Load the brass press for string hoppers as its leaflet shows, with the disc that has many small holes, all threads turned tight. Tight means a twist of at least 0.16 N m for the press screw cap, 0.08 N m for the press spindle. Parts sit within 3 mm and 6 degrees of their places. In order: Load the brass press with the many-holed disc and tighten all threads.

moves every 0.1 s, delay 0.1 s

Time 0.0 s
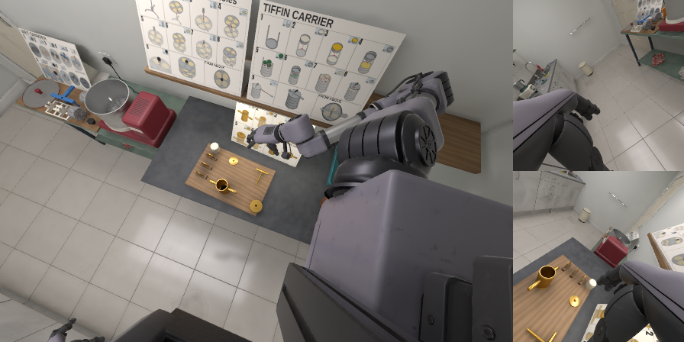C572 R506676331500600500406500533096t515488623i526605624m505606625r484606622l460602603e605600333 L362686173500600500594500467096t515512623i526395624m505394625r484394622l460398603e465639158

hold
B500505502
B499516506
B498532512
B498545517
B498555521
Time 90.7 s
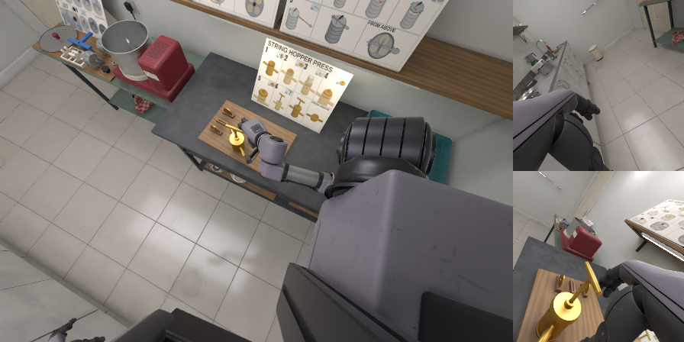C572 R491675342486596526454471584073t515503624i525592625m505591625r489540566l473537559e580646271 L361686177500600500593500464096t515512623i526395624m505394625r484394622l460398603e463639161

R463501499i500498501
R466500517
R481500532
R497501537i500501499
R517501533
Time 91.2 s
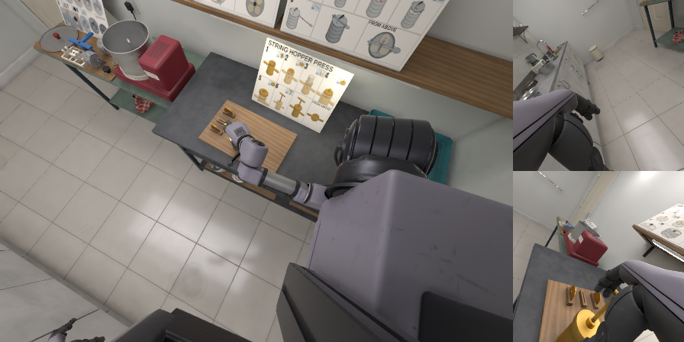C572 R477675348486596526454471584071t515503624i524589626m505590625r489540566l473537559e568650281 L361686177500600500593500464096t515512623i526395624m505394625r484394622l460398603e464639161

R531500523i500501500m500500501
R538501503
R534501484
R520501468m500499500
R504502462
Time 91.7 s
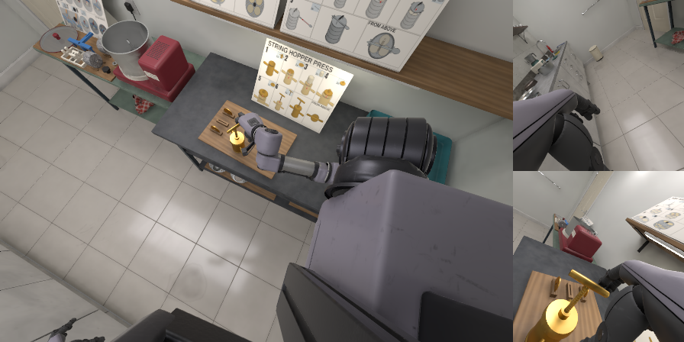C572 R491676352486596525454471584073t515503624i525592626m505591626r489540566l473537559e585644289 L361686178500600500593500464096t515512623i526395624m505394625r484394622l460398603e464639161

R484502467i500498500
R470501477
R463500497
R464501515
R478501531
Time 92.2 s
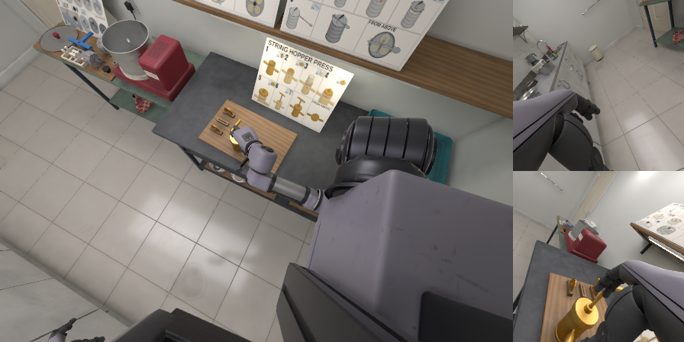C572 R482676339486596526454471584071t515503624i524590626m505590626r489540566l473537559e571649267 L361686177500600500593500464096t515512623i526395624m505394625r484394622l460398603e464639161

R495501537
R516500533m500501499
R531501524
R538501504
R535501486
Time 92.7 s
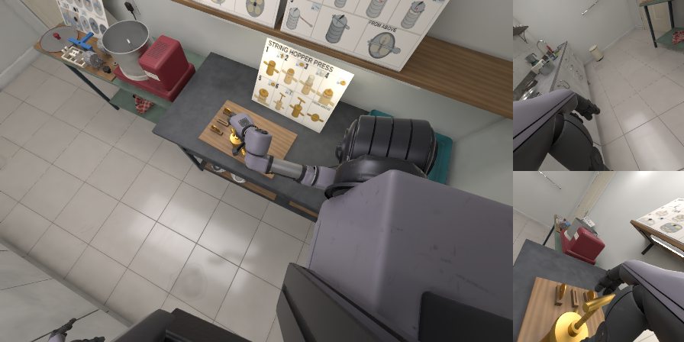C572 R483677355486596525454471584072t515503624i524590626m505590625r489540566l473537559e576647289 L361686178500600500593500464096t515512623i526395624m505394625r484394622l460398603e464639161

R521501470
R505501463
R486502465m500500501
R471502476
R463501495
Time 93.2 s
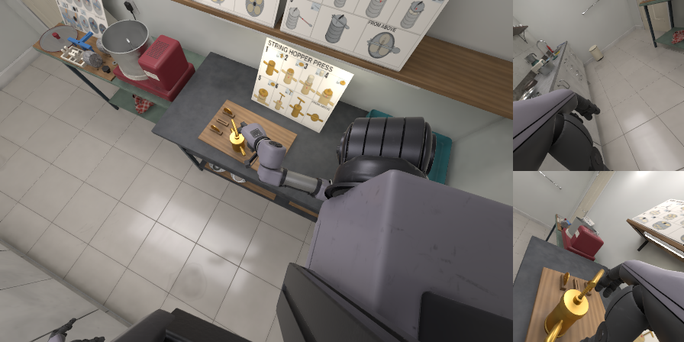C572 R489678340486596526454471584072t515503624i524590625m505591625r489540566l473537559e576647268 L361686177500600500593500464096t515512623i526395624m505394625r484394622l460398603e464639161

R464500513
R477500529
R493501537
R514501535
R529500525m500501499
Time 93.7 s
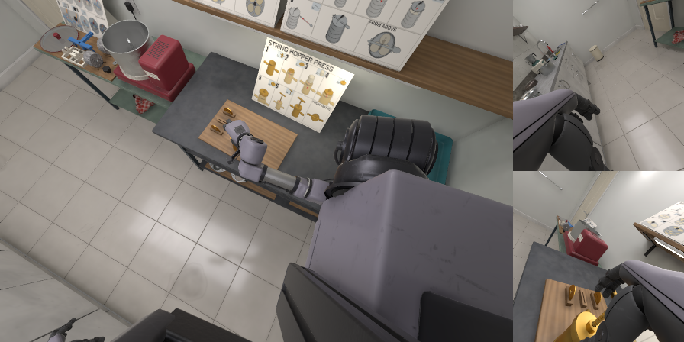C572 R477678351486596525454471584071t515503624i524590626m505590626r489540566l473537559e570649285 L361686178500600500593500464096t515512623i526395624m505394625r484394622l460398603e464639161

R537501506
R536501488
R524501471m500499500
R507501463
R487502465
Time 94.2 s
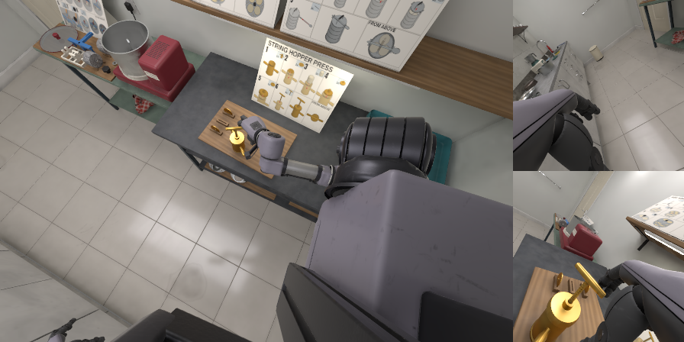C572 R493678347486596526454471584072t515503624i525591625m505590625r489540566l473537559e585644278 L361686178500600500593500464096t515512623i526395624m505394625r484394622l460398603e464639161

R471502475
R463501494
R465500512
R476500529
R491501537
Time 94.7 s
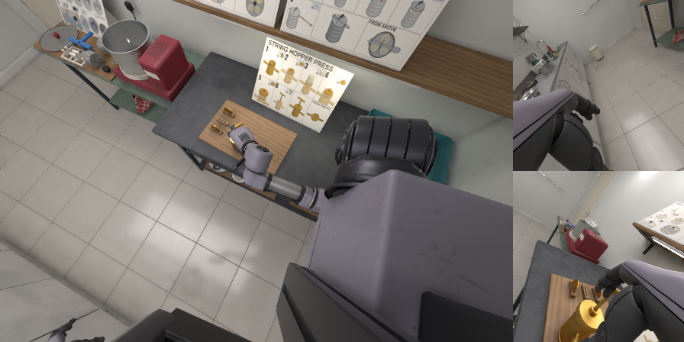C572 R478679343486596526454471584071t515503624i524590626m505589625r489540566l473537559e567650274 L361686178500600500593500464096t515512623i526395624m505394625r484394622l460398603e464639161

R512501535m500502501
R525501526
R521501514
hold
Rm500499499
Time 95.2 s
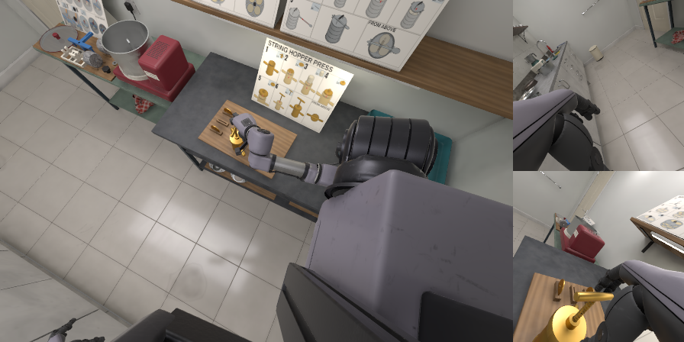C572 R484679356486596525454471584072t515503624i524590626m505591626r489540566l473537559e577647291 L361686178500600500593500464096t515512623i526395624m505394625r484394622l460398603e464639161

hold
R501500500
hold
R501500501
R502500501
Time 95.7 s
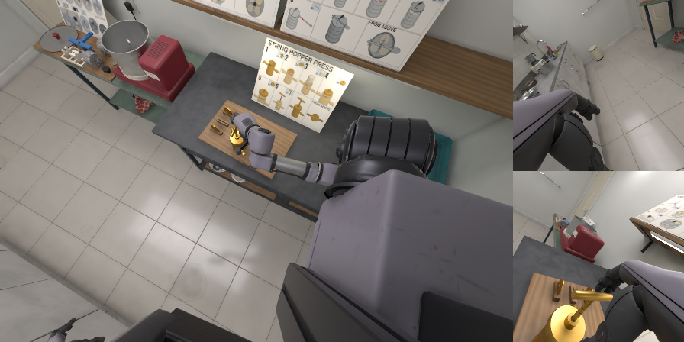C572 R484679356486596525454471584072t515503624i524590626m505590625r489540566l473537559e577647291 L361686178500600500593500464096t515512623i526395624m505394625r484394622l460398603e464639161

Rm500500501
hold
hold
R497492501499502502500t500497500i500504500m500503500
R495485502498505504500t500493500i501507500m500506499
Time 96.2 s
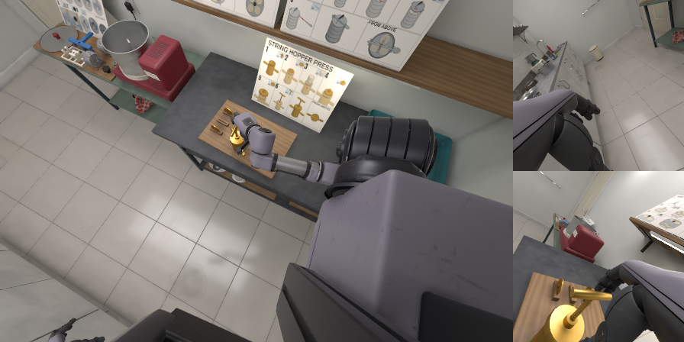C572 R484679356486596525454471584072t515503624i524590626m505591626r489540566l473537559e578646291 L361686178500600500593500464096t515512623i526395624m505394625r484394622l460398603e464639161

R496484501495513511500t500490500i501510500m500510499
R500489498491521519500
R503493496489525523500
R503495496489526523500i500501500
R502496497489527523500
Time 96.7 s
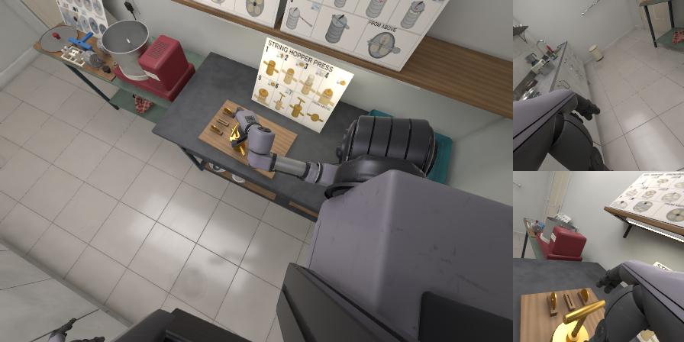C572 R483673355469593521485474595093t514493624i525601626m505601625r489540566l473537559e576647289 L361686177500600500593500464096t515512623i526395624m505394625r484394622l460398603e464639161

R502498496489527523500
R500501497490525523500
R497504498491522520500
R493508501494514512500
R491511503
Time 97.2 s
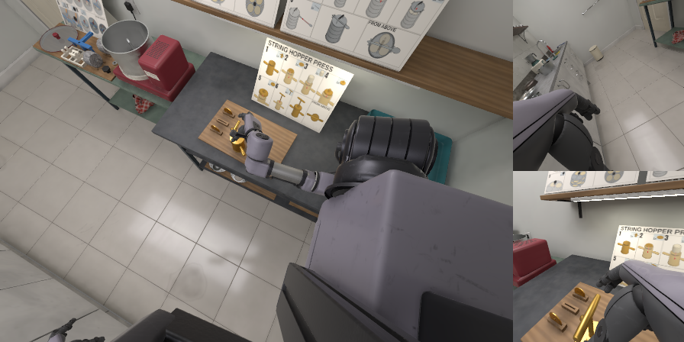C572 R482672354443578525537497593093t514493624i526601626m505601625r489540566l473537559e572649282 L361686177500600500593500464096t515512623i526395624m505394625r484394622l460398603e464639161

R494508503
R498502501500500500500
hold
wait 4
R499500500
hold
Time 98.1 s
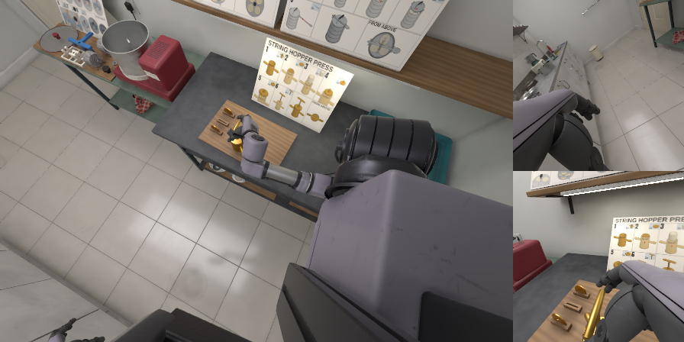C572 R480675355441577526541500591093t514493624i526601626m505601625r489540566l473537559e569650282 L361686178500600500593500464096t515512623i526395624m505394625r484394622l460398603e464639161

hold
hold
Rt501504500i500497500m500496500
Rt501507500i499493500m500492500
Rt500510500i499491500m500489500
Rt500510500i499490500m500489501
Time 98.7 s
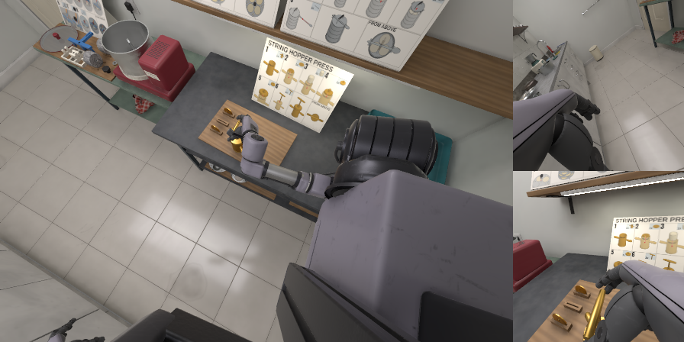C572 R479675355441577526541500591083t515498624i525596626m505596625r489540566l473537559e569650282 L361686178500600500593500464096t515512623i526395624m505394625r484394622l460398603e464639161

Rt500505500i499490500m500501501
Rt500501500i500501500m500499500
Rt500509500i500499500m500495499r500500499l500500499
Rt501516500i500495501m500488499r500500497l500500497
Rt501521499i499490500m500487499
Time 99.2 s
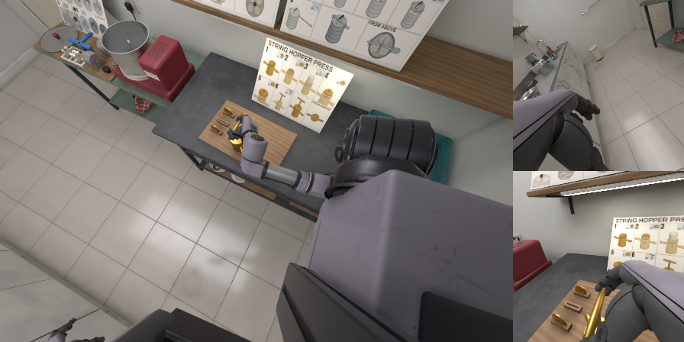C572 R479675355442577526541500591074t515504624i525591626m505594625r489540566l473537559e569650282 L361686178500600500593500464096t515512623i526395624m505394625r484394622l460398603e464639161

Rr500500497l500500497
R500501499500507500500t501520499i499492500m500485499r500500497l500500498
R499501498500520500500l500500498
R497502497500527500500t500521499r500500497l500500498
R497503498500524500500l500501498
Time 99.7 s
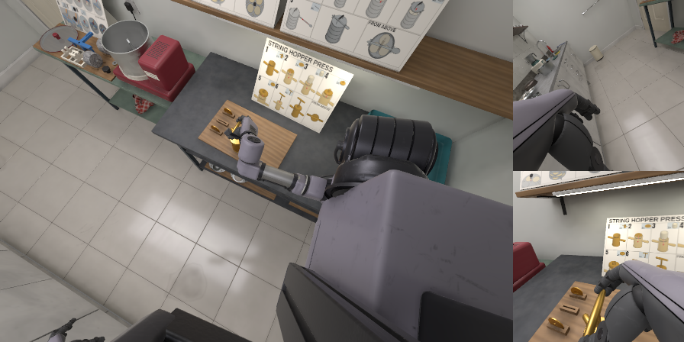C572 R479675355447577536557500582069t515506625i524587626m505594625r489540561l473537555e558652277 L361686177500600500593500464096t515512623i526395624m505394625r484394622l460398603e464639161

R498503499500521500500r500501497l500501498
R498504499500520500500
R498504499499519500500
R498505499499519499500r500501498l500501499
R498505499499519499500
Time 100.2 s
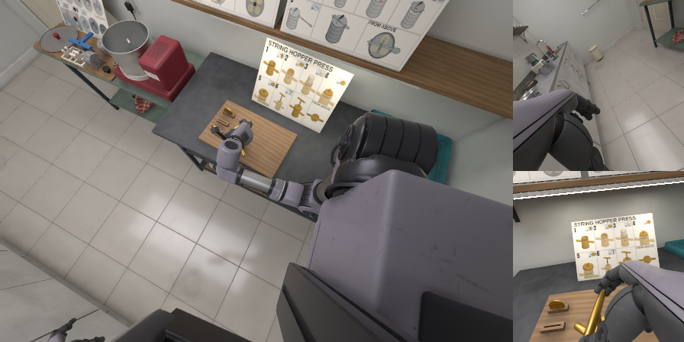C572 R479675355464576553583501556069t515507625i524587626m505594625r488541557l473538552e543652276 L361686178500600500593500464096t515512623i526395624m505394625r484394622l460398603e464639161

R498504499499518500500
R498504499499516500500i500494500m500485499r500501500l500501499
R498504499499514500500
R499504499499510500500
hold
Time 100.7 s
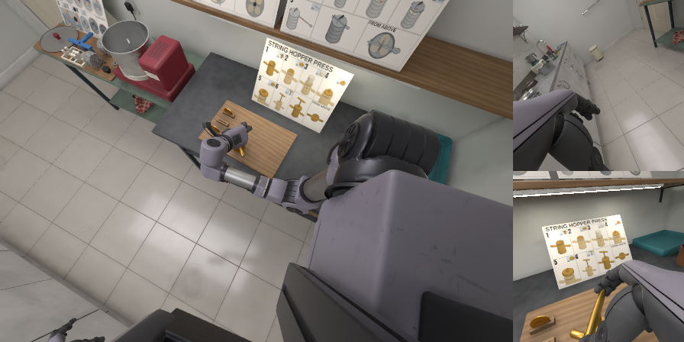C572 R478675355479576561595501532068t514507625i524587626m505594625r488543556l472540551e533651279 L361686178500600500593500464096t515512623i526395624m505394625r484394622l460398603e464639161

R501504500499502499500
hold
hold
hold
Rt501516499i500496500m500488499
Rt500506500i500498500m500495500
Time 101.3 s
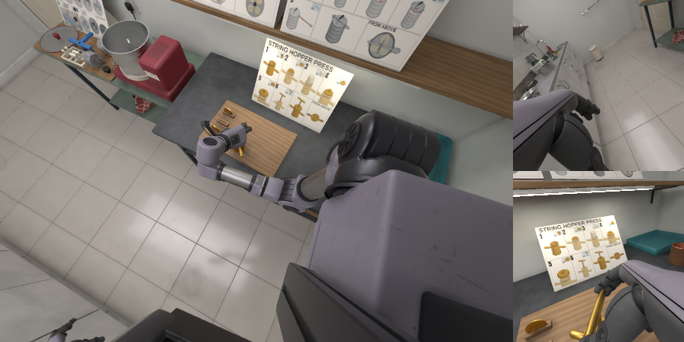C572 R478675355482577562596500528069t515506624i524587626m505594625r488543556l472540551e531651279 L361686178500600500593500464096t515512623i526395624m505394625r484394622l460398603e464639161

Rt500499500i500501500m500501500
hold
Ri500501500m500501500
Rt500499500i500501500
Rt500498500i500503500m500502500
Rt500492500i501509500m500506500r500499502l500499502
Rt500489500i501511500m500511500r500498506l500498505
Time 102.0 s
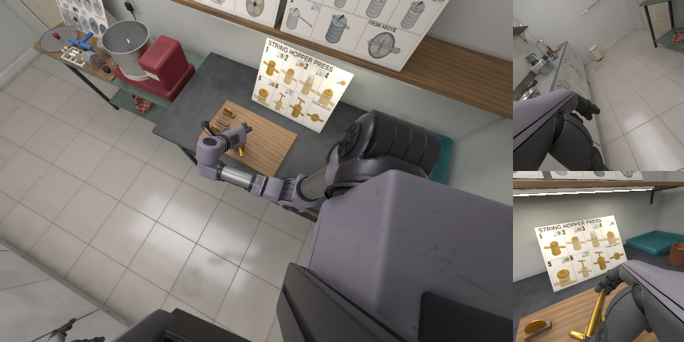C572 R478676355483577562596500527075t514503625i524589626m505597625r488543556l472540551e531651280 L361686178500600500593500464096t515512623i526395624m505394625r484394622l460398603e464639161

Rt501490500i501513499r500497507l501498506
R500501500i501508499m500503500r500498506l500499505
Ri500502500m500499500r500499504l500499504
Rm500497500
R500499500m500497500
